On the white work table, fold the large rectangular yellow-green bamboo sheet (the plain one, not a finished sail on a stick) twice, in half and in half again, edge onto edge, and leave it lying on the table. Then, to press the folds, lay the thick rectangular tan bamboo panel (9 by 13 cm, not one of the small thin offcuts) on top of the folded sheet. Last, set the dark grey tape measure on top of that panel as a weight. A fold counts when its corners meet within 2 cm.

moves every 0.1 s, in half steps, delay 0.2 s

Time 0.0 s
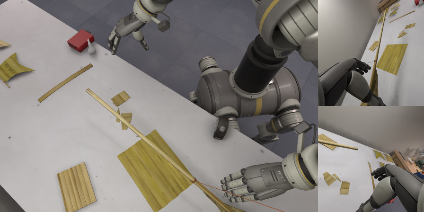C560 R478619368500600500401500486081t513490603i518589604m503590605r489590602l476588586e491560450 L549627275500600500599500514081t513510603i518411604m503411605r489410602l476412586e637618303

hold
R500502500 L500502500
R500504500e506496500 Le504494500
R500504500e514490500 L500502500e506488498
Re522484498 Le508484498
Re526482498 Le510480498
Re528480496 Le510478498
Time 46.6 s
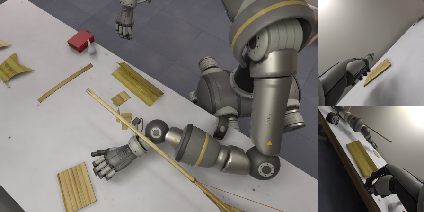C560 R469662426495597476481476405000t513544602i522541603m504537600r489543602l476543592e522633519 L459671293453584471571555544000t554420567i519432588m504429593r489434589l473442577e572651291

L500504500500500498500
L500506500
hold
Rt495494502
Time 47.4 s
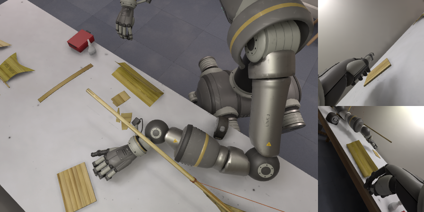C560 R469662426495597476481476405000t513544603i522541603m504537600r489543602l476543592e522633519 L459672293454584471572554544000t554420567i519432588m504429593r489434589l473442577e572654293

Le504528528
Rt495494501
hold
hold
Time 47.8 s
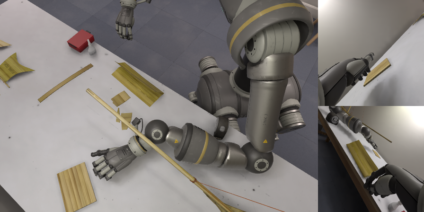C560 R469662426495597476481476405000t513544603i522541603m504537600r489543602l476543592e522633519 L459671293454584471572554544000t554420567i519432588m504429593r489434589l473442577e573659298

hold
L492504496500502500500
L480512488498504500500
L460520478496506498500
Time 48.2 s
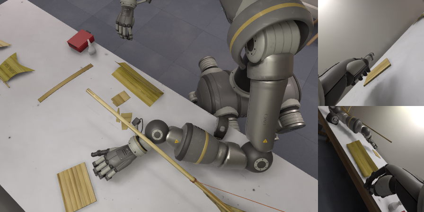C560 R469662426495597476481476405000t513544602i522541603m504537600r489543602l476543592e522633519 L459672293454584471572554543000t554420567i519432588m504429593r489434589l473442577e573659298

L444526471496510498500
L428522463498512500500
L420516459498512502500
L424510463498510502500
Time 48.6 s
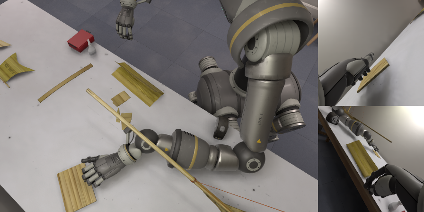C560 R469662426495597476481476405000t513544602i522541603m504537600r489543602l476543592e522633519 L447677287452584473575555537000t554420567i519432588m504429593r489434589l473442577e564658298

L434508469498506502500
L440504473498504504500
L444504475
L452504478
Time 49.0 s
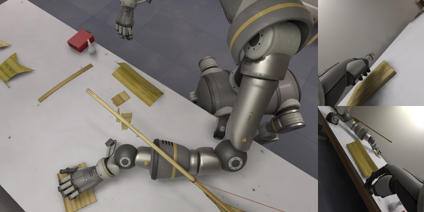C560 R469662426495597476481476405000t513544602i522541603m504537600r489543602l476543592e522633519 L431678279449582474576557532000t554420567i519432588m504429593r489434589l473442577e550656299

L464508484502502498500
L484514492502502494500
L502516498504500492500
L506510502
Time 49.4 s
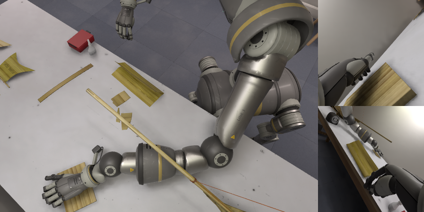C560 R469662426495597476481476405000t513544602i522541603m504537600r489543602l476543592e522633519 L424681276451584475578554532000t554420567i519432588m504429593r489434589l473442577e542654300

hold
hold
hold
L508502504500500498500m501502500e508496492
L516502508e516498488
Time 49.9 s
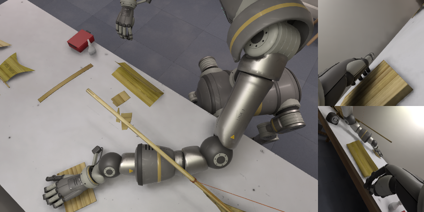C560 R469662426495597476481476405000t513544602i522541603m504537600r489543602l476543592e522633519 L424681276452585476578553532000t554420567i519432588m504428593r489434589l473442577e542653300

L522502510500500498500
L526502512502500496500
L536502516m500503500
L544502520502498496500
